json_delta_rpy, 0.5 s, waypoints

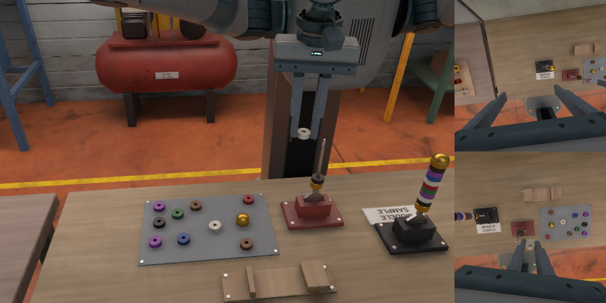R 480 -203 970, 0 0 -100, -25 -97 0, 24. L 533 111 1103, 0 0 -100, 0 -100 0, 128. Camera 1049 -417 1333, -81 10 -57, 13 99 0

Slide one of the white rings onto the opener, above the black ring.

{"right": {"position": {"x": 11.0, "y": 39.2, "z": 6.0}, "rotation": {"roll": 0.3, "pitch": -0.4, "yaw": -0.6}, "grip": 0.16}, "left": {"position": {"x": 0.1, "y": -0.1, "z": 0.0}, "rotation": {"roll": -0.1, "pitch": -0.1, "yaw": 0.0}}}
